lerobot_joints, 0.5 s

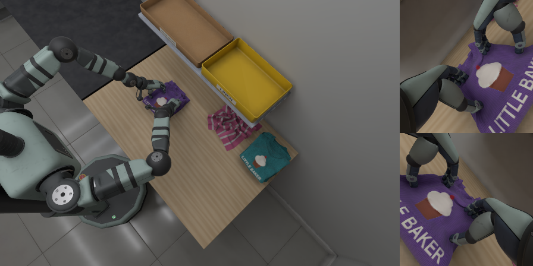R joints 85 25 71 80 32 21 -52, 607 -58 847, 1 16 -99, 97 23 5, 60, tips 12 3 104, 18 75 106, 3 76 105, -11 76 102. L joints 107 4 24 82 6 12 -17, 608 51 848, 2 -15 -99, -97 25 -6, 60, tips 13 -3 104, 18 -76 105, 3 -75 106, -11 -76 102. Torso joints 755. Base. Camera 317 -500 1963, 26 20 -95, 73 -68 6
{"right_j1.pos": 85.3, "right_j2.pos": 25.0, "right_j3.pos": 71.0, "right_j4.pos": 80.5, "right_j5.pos": 31.9, "right_j6.pos": 20.8, "right_j7.pos": -52.1, "right_grip.pos": 75, "right_thumb_x.pos": 12.1, "right_thumb_y.pos": 2.7, "right_thumb_z.pos": 104.4, "right_index_x.pos": 17.8, "right_index_y.pos": 75.3, "right_index_z.pos": 105.5, "right_middle_x.pos": 2.9, "right_middle_y.pos": 75.6, "right_middle_z.pos": 105.4, "right_ring_x.pos": -10.9, "right_ring_y.pos": 76.0, "right_ring_z.pos": 102.1, "left_j1.pos": 106.8, "left_j2.pos": 3.8, "left_j3.pos": 24.2, "left_j4.pos": 82.1, "left_j5.pos": 5.7, "left_j6.pos": 11.9, "left_j7.pos": -17.3, "left_grip.pos": 74, "left_thumb_x.pos": 12.9, "left_thumb_y.pos": -3.0, "left_thumb_z.pos": 103.9, "left_index_x.pos": 17.9, "left_index_y.pos": -75.8, "left_index_z.pos": 105.4, "left_middle_x.pos": 3.1, "left_middle_y.pos": -75.3, "left_middle_z.pos": 105.5, "left_ring_x.pos": -10.5, "left_ring_y.pos": -76.4, "left_ring_z.pos": 102.1, "t1.pos": 755.5, "forward.pos": 0.0, "left.pos": 0.0, "turn_left.pos": 0.0}

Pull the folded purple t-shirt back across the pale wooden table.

{"right_j1.pos": 84.8, "right_j2.pos": 24.7, "right_j3.pos": 70.7, "right_j4.pos": 79.9, "right_j5.pos": 31.2, "right_j6.pos": 20.8, "right_j7.pos": -52.4, "right_grip.pos": 75, "right_thumb_x.pos": 13.1, "right_thumb_y.pos": 2.7, "right_thumb_z.pos": 104.4, "right_index_x.pos": 17.7, "right_index_y.pos": 75.5, "right_index_z.pos": 105.5, "right_middle_x.pos": 2.9, "right_middle_y.pos": 75.8, "right_middle_z.pos": 105.4, "right_ring_x.pos": -10.9, "right_ring_y.pos": 76.1, "right_ring_z.pos": 102.1, "left_j1.pos": 106.5, "left_j2.pos": 3.7, "left_j3.pos": 24.1, "left_j4.pos": 82.0, "left_j5.pos": 5.7, "left_j6.pos": 12.1, "left_j7.pos": -17.3, "left_grip.pos": 75, "left_thumb_x.pos": 12.4, "left_thumb_y.pos": -2.9, "left_thumb_z.pos": 104.9, "left_index_x.pos": 17.8, "left_index_y.pos": -76.0, "left_index_z.pos": 105.4, "left_middle_x.pos": 3.1, "left_middle_y.pos": -74.9, "left_middle_z.pos": 105.5, "left_ring_x.pos": -10.5, "left_ring_y.pos": -76.6, "left_ring_z.pos": 102.1, "t1.pos": 755.4, "forward.pos": 0.0, "left.pos": 0.0, "turn_left.pos": 0.0}
